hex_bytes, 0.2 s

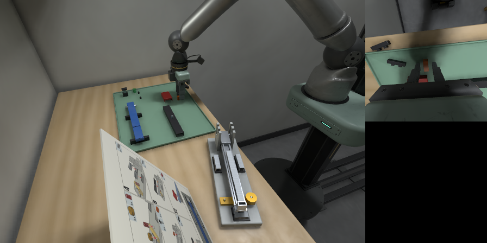R -20 442 746, 0 100 0, 32 0 -95, 31. Camera 469, -2 62 78, 100 2 0

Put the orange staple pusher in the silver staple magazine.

801800805800800800EDC
